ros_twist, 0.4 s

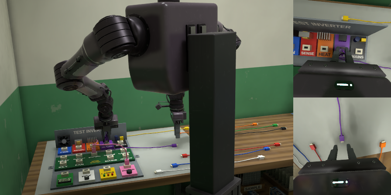R 294 -341 903, 0 0 -100, 71 -70 0, 30. L 558 -115 907, 38 -26 -88, -58 -81 -1, 17. Base. Camera -612 840 1442, 66 -71 -23, -74 -67 -5

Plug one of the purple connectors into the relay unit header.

right_twist: {linear: {x: 0.000, y: 0.001, z: 0.001}, angular: {x: 0.00, y: 0.00, z: 0.00}}
right_gripper: {position: 0.030}
left_twist: {linear: {x: -0.005, y: 0.004, z: -0.014}, angular: {x: -0.09, y: -0.13, z: 0.00}}
left_gripper: {position: 0.000}
cmd_vel: {linear: {x: 0.000, y: 0.000}, angular: {z: 0.000}}
